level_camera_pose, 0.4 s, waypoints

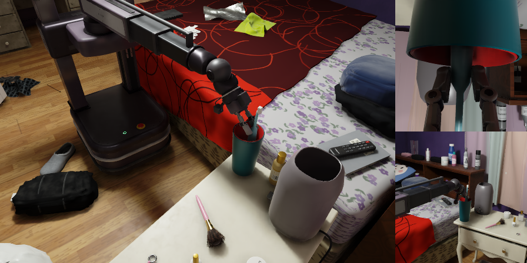R 160 574 635, 50 67 -55, 69 8 72, 20. Camera 761, 0 68 74, 100 0 0
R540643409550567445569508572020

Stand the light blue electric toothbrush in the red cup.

R540643409550567445569508572032
